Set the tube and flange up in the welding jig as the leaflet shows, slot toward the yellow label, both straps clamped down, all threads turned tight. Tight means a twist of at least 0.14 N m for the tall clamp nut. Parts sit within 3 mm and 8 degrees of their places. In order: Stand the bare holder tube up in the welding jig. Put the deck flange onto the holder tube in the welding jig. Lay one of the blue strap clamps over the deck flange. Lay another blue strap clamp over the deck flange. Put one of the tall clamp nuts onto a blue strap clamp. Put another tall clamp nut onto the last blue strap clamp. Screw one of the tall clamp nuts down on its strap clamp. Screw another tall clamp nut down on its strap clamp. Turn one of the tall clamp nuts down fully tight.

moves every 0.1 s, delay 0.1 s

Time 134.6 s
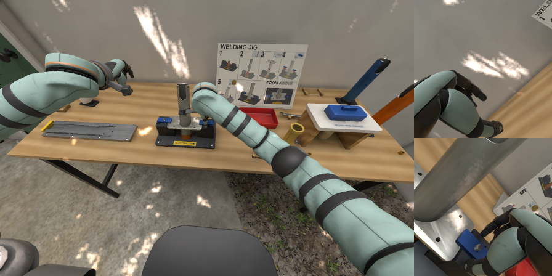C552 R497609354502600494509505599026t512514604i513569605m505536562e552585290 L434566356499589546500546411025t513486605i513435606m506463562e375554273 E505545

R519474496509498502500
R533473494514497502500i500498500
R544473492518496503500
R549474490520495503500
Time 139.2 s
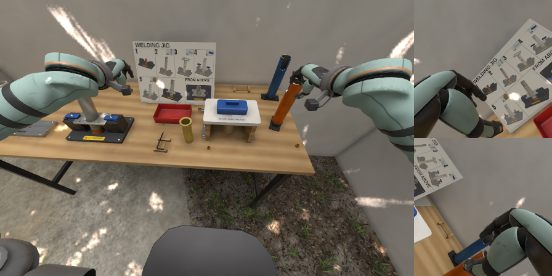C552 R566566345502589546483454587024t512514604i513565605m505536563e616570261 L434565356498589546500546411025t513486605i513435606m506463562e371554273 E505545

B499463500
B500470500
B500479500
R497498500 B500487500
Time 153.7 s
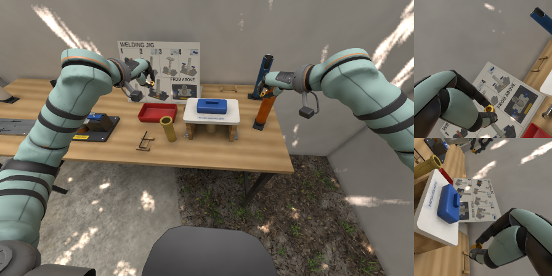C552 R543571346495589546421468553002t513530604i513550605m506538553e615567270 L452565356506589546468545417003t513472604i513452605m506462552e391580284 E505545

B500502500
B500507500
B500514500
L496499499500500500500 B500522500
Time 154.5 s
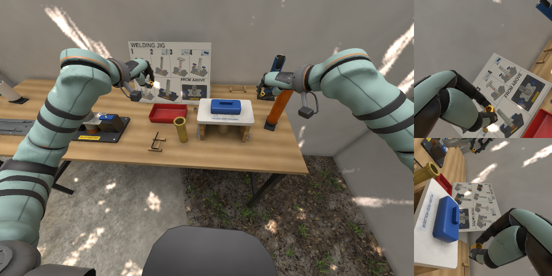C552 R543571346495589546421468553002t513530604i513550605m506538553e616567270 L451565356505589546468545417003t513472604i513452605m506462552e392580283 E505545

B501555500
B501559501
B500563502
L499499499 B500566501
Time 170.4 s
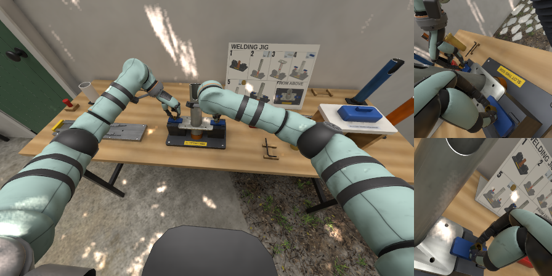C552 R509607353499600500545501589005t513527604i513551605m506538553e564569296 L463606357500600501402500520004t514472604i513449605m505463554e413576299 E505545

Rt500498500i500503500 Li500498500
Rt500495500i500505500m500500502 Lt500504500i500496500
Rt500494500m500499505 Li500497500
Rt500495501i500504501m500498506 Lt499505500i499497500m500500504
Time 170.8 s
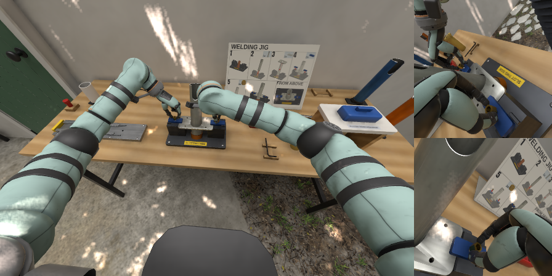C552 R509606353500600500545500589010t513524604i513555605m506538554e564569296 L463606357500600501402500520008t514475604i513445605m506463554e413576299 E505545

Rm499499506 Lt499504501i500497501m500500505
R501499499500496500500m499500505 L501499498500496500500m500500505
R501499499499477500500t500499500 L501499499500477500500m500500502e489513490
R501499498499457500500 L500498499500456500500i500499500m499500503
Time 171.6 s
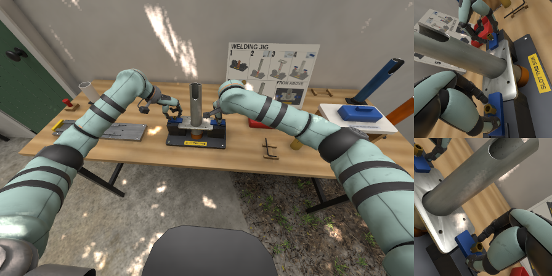C552 R508607353501600499471501596015t513520604i513559606m505536562e579571293 L463607357499600500415499447015t513480605i513441605m505464561e401582290 E505545

R502499500500445502500t500502500i500496499 L501499499501445500500i500502500m500500501e506505502
R501498500500445502500t500507499i501491498m500500499 L501499499500446500500t500492498i500507498m500500499
R500498500500445501500t500503500i500498500m500500501 L501499500500445500500t500499500i500501500m500499500
R500498499499449501500t500504499i500496499m500501500 L501498499501449500500t500496499i500505499m500500499
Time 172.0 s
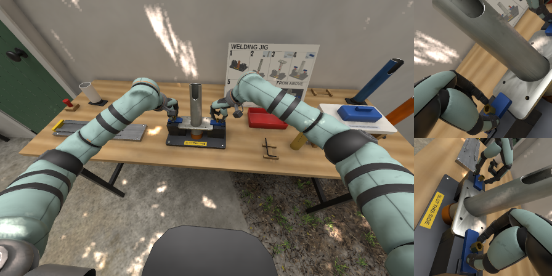C552 R509607353501600500409501542010t513522604i513554605m505536562e580571293 L463607357500600500483500402010t513477604i513444605m505464562e402584290 E505545

R500498498500468501500t501507498i501491498m500500498 L500497499501469501500t500501501i500499501m500500501
Rt500499500i500501500m500500501 Lt500498500i500502500m500500501
R500498498500499500500m500500501 L501498498500498501500t500493498i501507498m500500498
Rt500498501i500501501 Lt500499500i500501500m500499500
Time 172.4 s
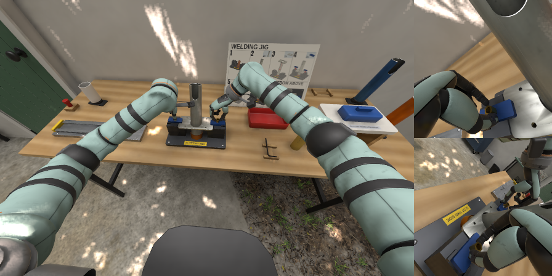C553 R509607353500600500400500494004t513527603i513551605m505536561e570569295 L463606357500600500531500405008t513475604i513446605m505464562e411585293 E505545

Rt500505499i500493498m500500499 Lt500496499i500504499m500500499
Rt501512497i502487496m500500497 L500498499t501491498i501508498m500500498
Rt500503500i500498500m500500501 Lt501488496i502512496
Ri500499500m500500501 Lm500500497
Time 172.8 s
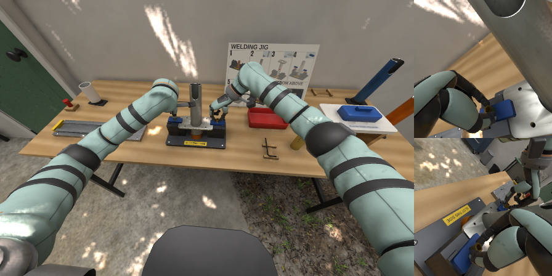C552 R508607353499600500400499494003t513527604i513550604m505536561e570569296 L463606357500600501531500405003t513472604i513449604m505463561e411585294 E505545

Rt501506498i501493498m500500499 Lt501488496i502511496m500500497
Rt501513496i502487495 Li501511496
Rm500500497 Lm500500497
R501498499500504500500i502487495m500500497 L501498499500504500500
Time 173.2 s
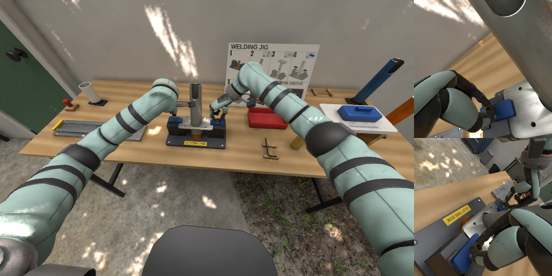C552 R508607353500600500400500494002t513528604i514549605m505537560e570569296 L463606357500600501531500405002t513471604i514450604m505463557e411585294 E505545

R501498499500523499500 L501499498500523500500
R501499499500544499500m500500497 L500499498500544500500t501488496m500500498
R501499498501553500500 L500498498500553500500
R501498498501554501500e519500493 L500498499500555500500
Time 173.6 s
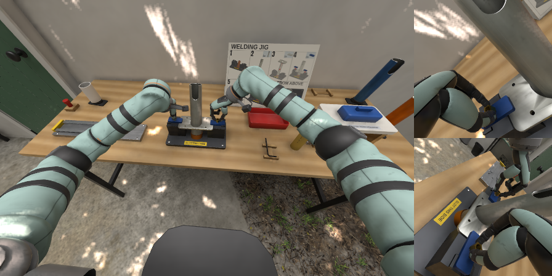C552 R509607354501600499408502539002t513529604i514549605m505537557e581570293 L463607357499600500487500401001t513471603i513450604m505463555e402583290 E505545

R501499499500554501500t502512496m500500498 L500499499500555500500i502512496m500499498e492498495
R501499499500555501500 L500498499500554500500
R501498498501555500500 L500498499500554499500
R501498499501555500500m500500498 L500498499500555499500
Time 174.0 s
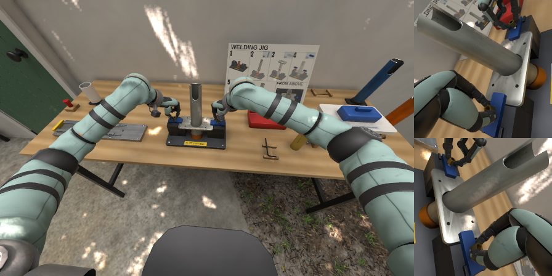C552 R509607354500600499457501590002t513529604i514549605m505537555e581569293 L463607357498600500424499435002t513470603i513450605m505462553e400582289 E505545

R501498499501555499500 L501498499500555500500
R501498498501551499500t501509497i501490496 L501498499500551500500t500492497i502509497
R500498499501531499500t500503499i500497499m500500501 L501498499500532500500t500497499i501503499
R500497499501511499500t499500500i500501500 L501498499500511500500t500501500i500499500
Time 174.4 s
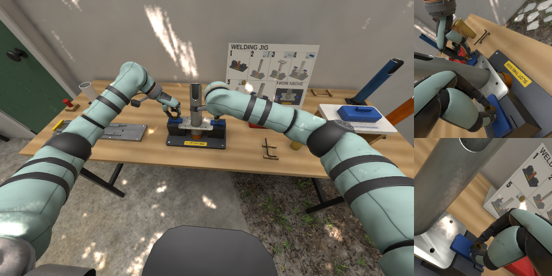C552 R509607353499600500540501592002t513529604i513550605m505537553e566567297 L463607357500600501401500515002t514471603i514450605m505462552e411575299 E505545

R501497498t500499500i500502500 Lt500501500i499499500
R501498498t500499500i500502500 Lt500502500i500498500
Rt500498500i500502500 Lt500502500i500498500
Rt500495500i500505500m500500501 Lt500506500i500495500m500500501
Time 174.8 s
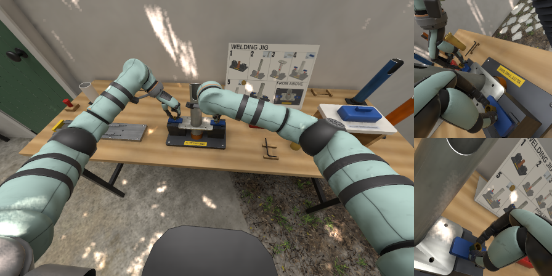C552 R509607354500600500544500590005t513527604i513552605m505537555e565567297 L463607358500600501402500520005t514473604i513447605m505462552e412575299 E505545

Rt500494500i500506500m500500502 Lt499506500m500501505
Rm500498504 Li499496500m500501507
Rm500500505 Lt499503501m500501506
Rm500500505 Lm500500502
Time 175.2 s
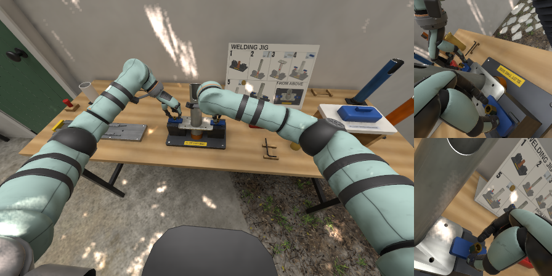C552 R509607353500600500544500590013t513521604i513558605m505536557e565567297 L463607357500600501402500520013t513478604i513442605m506463558e412575299 E505545

Ri499501501m500501504 Li500499500m500500502
Rm500500502
hold
Rm500500501 Lm500500502
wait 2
L501498498
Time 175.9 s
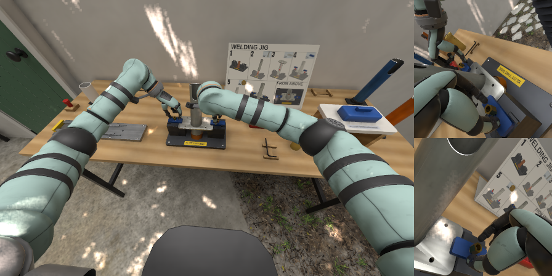C552 R509607353500600500544500590015t513520604i512559606m505536562e565567297 L463607357500600501402500520015t513480605i513441605m506464562e412575299 E505545

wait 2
R501499498499479500500 L501498499500479500500e490510492
R501499498499458500500 L501498499500458500500
R502498498500452501500 L501497498500452500500
R502497499500451501500 L501497498500452499500e479509482
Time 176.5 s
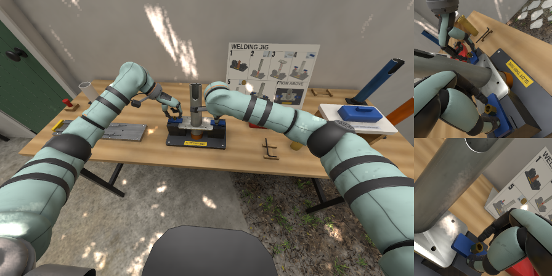C553 R509607353500600499515501599015t513520604i512559606m505536562e572568295 L463607357499600500401499488015t513480605i513441605m506464562e406578294 E505545

R501498500500451501500 L501498498501452499500
R501499499500451501500 L501499499501451500500e492505492
R502499500500450501500 L501499499500451499500
R502499500500450501500t500501501i500495500 L501498499500451499500t500496500i500502501
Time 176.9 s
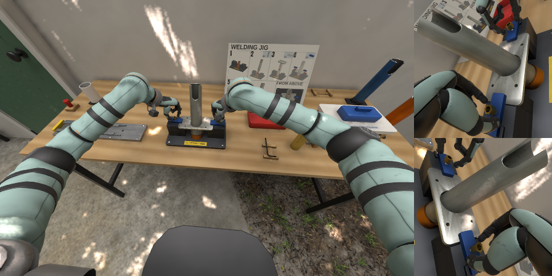C552 R508607353501600499444501583015t513520604i512559606m505536562e582569293 L462607357499600500435499424015t513480605i513441605m506464562e398581289 E505545

R501498500500451502500t500501500i500496499 L501498499501451500500i500504501
R501498499500451501500t500506499i501491498m500500499 L501498499501451500500i500505500e526505513
R500498499500451501500t500503500i500498500m500501500 L501498499500451500500t500494499i500505499
R500498499500455501500t501504499i501495499m500500499 L501498499500455501500t500499500i500502500
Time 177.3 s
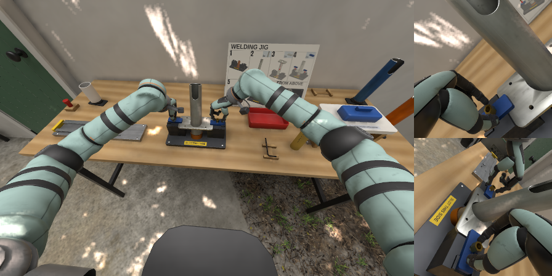C552 R509607353501600500402501521011t513522604i513554605m505536562e577570294 L463606357501600500505500400010t513476605i513444606m506464562e404582292 E505545

R500498498500472500500t501508498i502491497m500500498 L501498499500472502500
R500498498500490500500t500500501i500501500m500500501 Lt500502500
Ri499504501m500500501 L500498498500499501500
Rt499498501i499503501 Lt500497500i500504500
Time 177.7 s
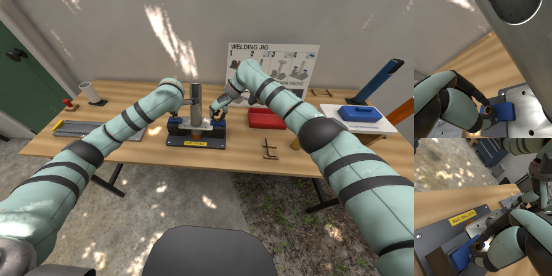C552 R508607353499600499403499477004t513527603i514550604m506536561e564566297 L463607357500600500547500411008t513475605i513446606m506464562e414583296 E505545

Rt500506498i500494498m500500499 Lt500497500i500505499
Rt501513496i502486496m500500497 Lt500492498i501510497m500500499
Rt500502500i500498500m499500500 Lt500499500i500503499m500500501
Rt500502500i500499500m500500501 Lt500495499i501507499m499500500
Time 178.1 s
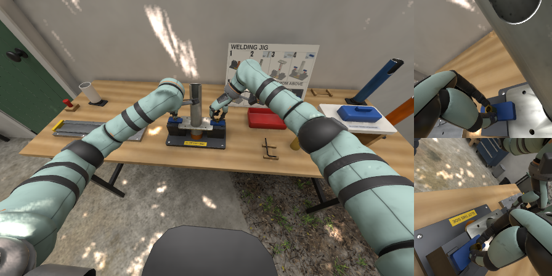C552 R509607354499600500403499477002t513529603i513550604m506536561e564566297 L463607357500600501546501411003t513472604i513450605m506464561e414583296 E505545

Rt501508498i501493498m500500499 Lt501490497i502511497m500500498
R501498498500504500500t501513496i502488496m500500497 L501498498500503500500t502486495i503515494
R501499499500521499500 L501499498500520500500t501490497i502512496m500500497
R501499499500539499500t501513496i502488496m500500497 L501499498500539500500t500494498i501509497m500500497
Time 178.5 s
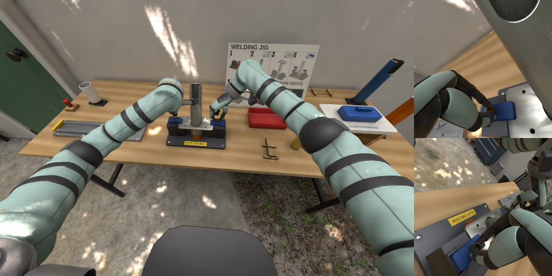C552 R509607353500600499400500491001t513529604i513550605m505536559e569568296 L463607357500600500534500406001t513471604i514451605m505464560e411583295 E505545

R501498498501547500500m500500497 L501498498500548500500t500495499i500507498
R501498498501549501500 L501498498500550500500t501497499i501506498m500500497
R500499499501549501500i502487495m500500497 L500498499500550500500t501498499i501506498
R500499499500549501500e509496498 L500498499500550500500t501499500i501505499
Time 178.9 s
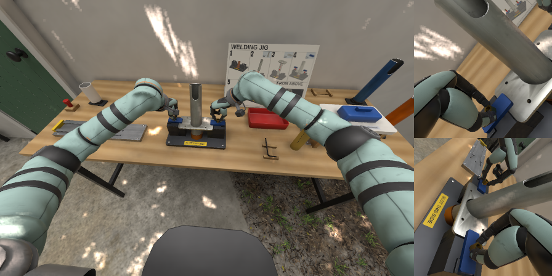C552 R509607354501600499415501553001t513530604i513550605m505537556e581569293 L463607357499600500470500405002t513471604i513449606m505463557e401581290 E505545

R500498498500549501500 L500499499499549499500t500499500i500504499m500500501
R501498499501549500500t502512496i502489496m500501498 L500499499499549499500t500497499i501507498e508500506
R501499499501549500500 L500498499500550499500t500497499i501506498
R500498499500550500500 L501498498500550500500t500498499i501504498
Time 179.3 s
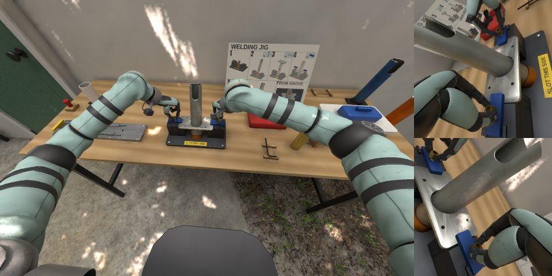C552 R509607354500600499474501596002t513529604i513550605m505537554e581566294 L463607357499600500413499451003t513472604i513450606m505464557e399580290 E505545

R500498499500549500500 L501498499500549500500t500499500i501504499
R500498499500546499500t501509497i501492497 L501498499500546500500t500498500
R500498499500529499500t500503499i500497499 L501497498500529500500t500499500i500501500
Rt501500500i500501500 Lt500499500i500499500
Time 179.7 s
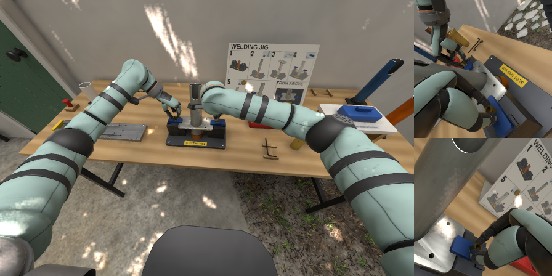C552 R509607354499600500541501591002t512529604i513549605m505538553e568564297 L463606357501600501402500518004t513473604i513450606m505463557e410575298 E505545

R501498498t501500500i500502500 Lt500501500i499498500
Rt501499500i500503500 Lt500502500i500498500
Rt501498500i500503500 Lt500503500i499497500
Rt501494500i500506501m500500501 Lt500506500i500493500m500500501
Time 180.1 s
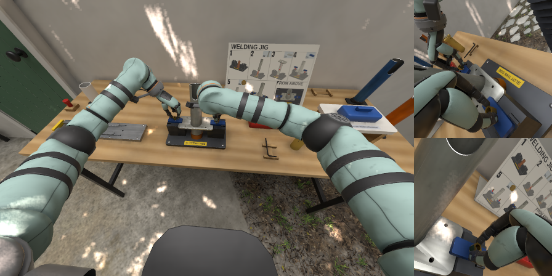C552 R509607354500600500544500590006t512526604i513552605m505538553e565564298 L463606357500600500402500522007t513475605i513447606m505463557e412574299 E505545

Rt501493500m500500503 Lm500500502
Rt500495500i499504500m500500505
Rm500500505 Lm500500502
Rm500500505 Lm500500502
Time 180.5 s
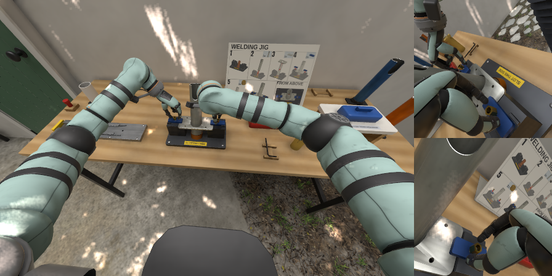C552 R509607353500600500544501590014t513521604i513557605m505537557e565564298 L463606357500600500402500521014t513479605i513441606m505463559e412574299 E505545

Ri500501500m500500502
R501498498500496500500m500500502 L501499499500496500500m500500502
R501499498500477500500m500500502 L501499499500477500500
R500499499500457500500 L500499499500456501500e474515480
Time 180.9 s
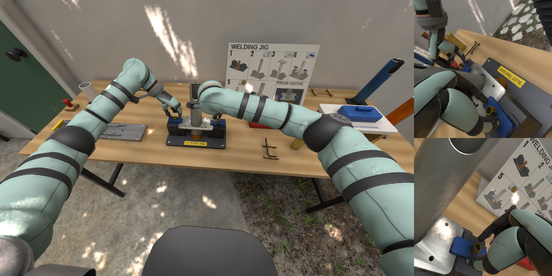C552 R509607353500600499537501593015t513520604i513559605m505537560e566564297 L463606357500600500401500514015t513480605i513441606m505464561e411574299 E505545

R501498498500447501500 L500498498501447500500m500500501
R502498498500445501500 L501498498501446499500
R502498499501445501500m500499501 L501498498501445499500
R501498500500445501500t500503500i500498500 L501499499501445499500t500497500i500504500e495503495
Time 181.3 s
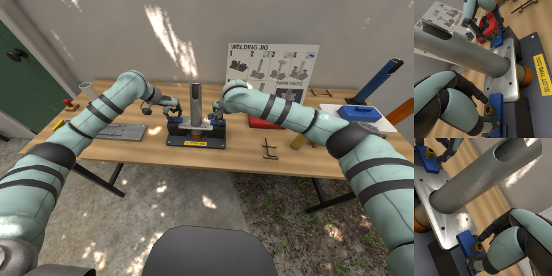C552 R509607353501600499461502592015t513520604i513559605m505537562e580567294 L463607357499600500421499439015t513480605i513441606m505464562e399579291 E505545

R501499501500445501500t500504500i500496500 L501499499501446499500t500497499i500504499
R501499500500445502500t500502500i500499500 L501499499500446499500t500492498i501509498m500500498
R501498500500445502500t500506499i500494499m500500499 L501498500500446500500t500499500i500502500m499500500
R500497499500449501500t500501500i500499500m500501500 L501497499501449501500t500496499i500505499m500500499
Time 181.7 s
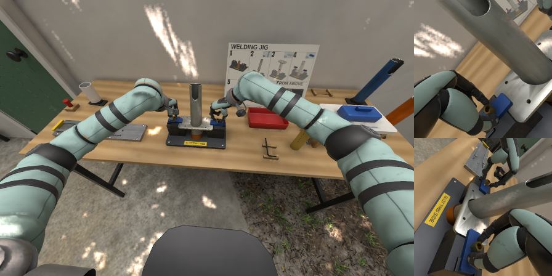C552 R509607354501600500402501522010t513524604i513556605m506536562e577568294 L463607357501600499502499400007t513474603i513447605m505464561e403579293 E505545

R499497498500468501500t500505499i500495499m500500499 L500497499501468501500t501492498i501509497m500500498
Rt501510497i502490497m500500497 L500497499501489501500t501487496i502514495m500500497
Rt501514496i502487496 Lt499503501i499496501m500500502
Rm500500497 Lt499503501i499496501
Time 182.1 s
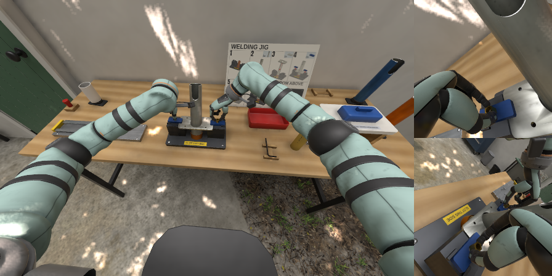C552 R509607353500600500400500494002t513529603i514550604m506536560e571567296 L463606357500600501530501405003t513472603i513450604m505464560e408580295 E505545

R500498498500500500500m500500497 L501498498t500497499i500503499m500500501
Ri502490497 Lt501489497i502511497m500500497
Rt502511496m500500497 Lt501487496i502513496m500500497
Rt502512496i501490497 Lm500500497
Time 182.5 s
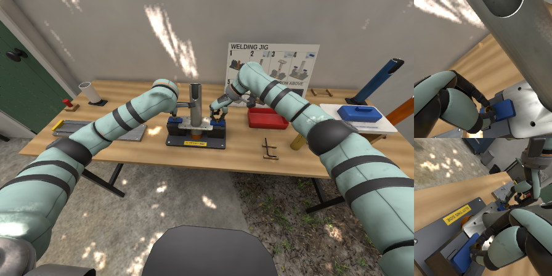C552 R508607353500600500400500494002t513529604i514550604m506536557e570567296 L463607357500600501530501405002t513471603i513450604m505464559e408580295 E505545

Rm500500497 Lm500500497
R501498498500504500500 L500498498500504500500i502511496
R501499498500523499500 L500499498499523500500t501489497i502512496m500500497
R501499498500544499500t502512496i502488496m500501499 L500499498499543500500
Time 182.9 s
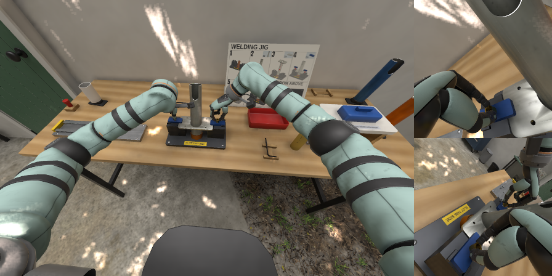C552 R508607353500600500400500501001t513529604i513550604m506537554e571567296 L463607357500600500523500403001t513471603i513450604m505464557e407579295 E505545

R501498498500553500500 L500499498500553500500
R501499498501554501500 L500499498500555500500m500500498
R500499498501554501500 L500499499500555500500e493500495
R500499499500555501500 L500499499500555499500
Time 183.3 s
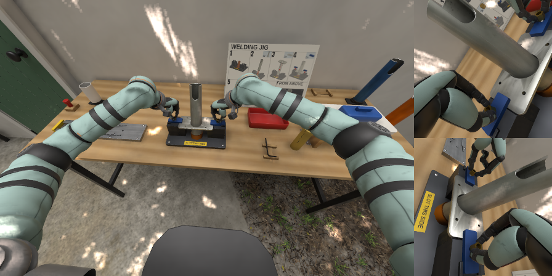C552 R509607353501600499430501572001t513530603i513550605m506537553e583566293 L463607357499600500447499415001t513470603i513449605m506464554e397578290 E505545

R500499499500555500500 L500499499500555499500
R500498499501555500500 L500499500500554499500m500499499
R500498499501555499500 L500499500500554500500
R500498499501551499500t502509497i502491497 L501498499500551500500t500492497i501509497
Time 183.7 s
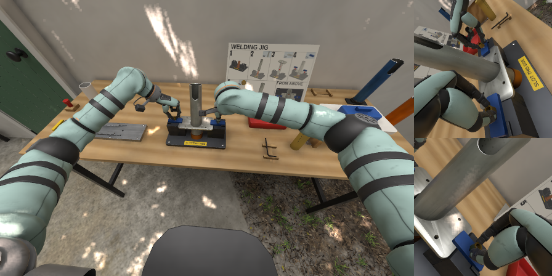C552 R509607354499600499517501599002t513530603i513550605m506537553e573562297 L463607358500600500400500492002t514471604i513450605m506463553e405575296 E505545

R500498499501531499500t500503499i500497499 L501498499500532500500t500497499i501503499
R500498499500511499500t500499500i500501500 Lt499500500i500499500m500501501
R501498499i500502500 Lt500501500i500498500
Rt501499500i500502500 L501498498500500501500t500501500i500498500
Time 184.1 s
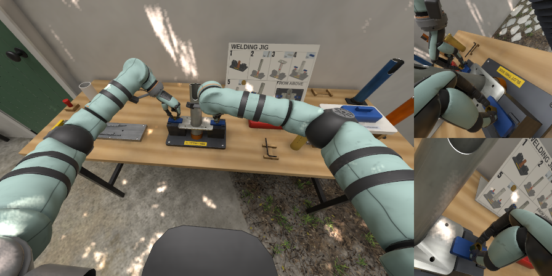C552 R509607353499600500544501590004t512528604i513551605m506537553e566561298 L463606357500600500402500521004t514472604i513449605m506463553e411573299 E505545

Rt501498500i500503500 Lt500502500i500498500
Rt501494500i500505500m500500501 L501499499t499505500i499495500m500500501
Rt501493500m500499505 Lt499506500m500500504
Ri499504500m500499506 Li499496500m500500505
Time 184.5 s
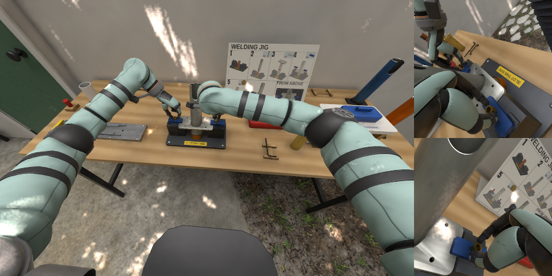C552 R509607353500600500544501590010t513524604i513555605m506537554e566561298 L463607357500600500402500521009t513475604i513445605m506464554e411573299 E505545

Rt500497501m500499506 Lt500503500i500497500
R501498498500496500500m499500505 L501498498500496500500
R501498498500477500500m500500502 L501498499500477500500m500500502
R501499499500456500500m500500502 L500499499500456500500e473514480
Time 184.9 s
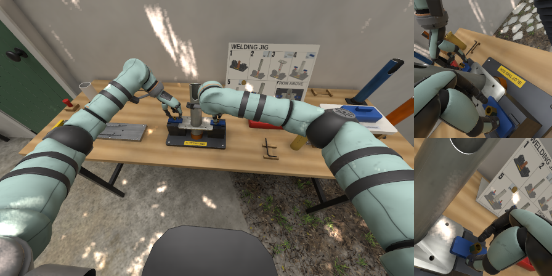C552 R509607353500600499530501595015t513520605i512559605m505536561e570562297 L463607357499600500400499506014t513479604i513441605m506464559e408574297 E505545

R501499498500447500500 L500499498501447500500t500501501m500500502
R502498498500445501500 L501498498501446500500m500500502
R502498499500444501500 L501498498501445499500e485503488
R502499500500445501500t500504500i501499501 L501498499501446499500t500497500i500501501m500499502
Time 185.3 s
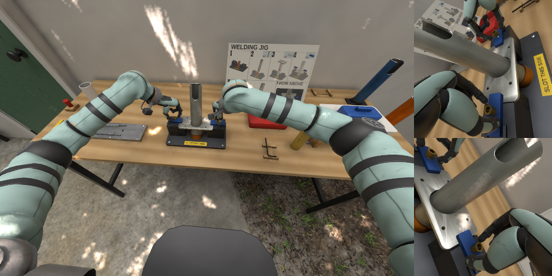C552 R509607353501600499450502586015t513520605i512559605m506536562e583565294 L463607357499600500428499430015t513480605i513441605m506464561e397577290 E505545

R501499500500446502500i501496501 L501498500501446499500t500496500i500503501
R501498500500445502500i500496500 L500499499501445500500i500504500
R501498500500445501500t500506499i500495499 L500499499501445500500t500496499
R500498499499449501500t500501500i500498500 L501498499501449500500t500491498i501508498m500500498
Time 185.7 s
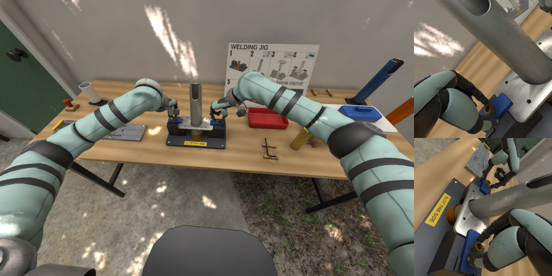C552 R509607354501600500402501521009t513524605i513555605m506536562e577567295 L463607357501600500503500400010t513476605i513444605m506463563e401577293 E505545

R499498499500469501500 L501497499501469501500t500499500i500501500m499500500
R499498498500489501500
L500497498500498501500t500504501m500500501
Rt500503500i500496500 Lt500499500i500501500
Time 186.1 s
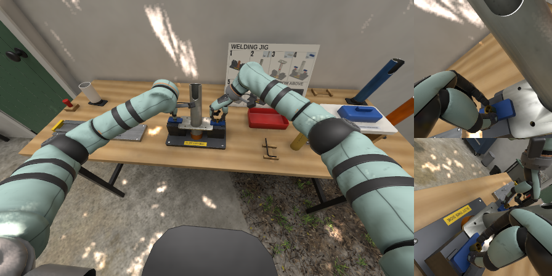C552 R508607353499600500400499492008t513525605i513554606m506536562e570566296 L463607357500600501531501405007t513474604i513446605m505463562e407577295 E505545

Rt500504499i500495499
Rt500509497i501491497m500501498 Lt501493498i501506498m500500499
Rt500502499i500497499m500501500 Lt500497500i500503500m499500500
Rt500506498i501493498 Lt500496499i500504499
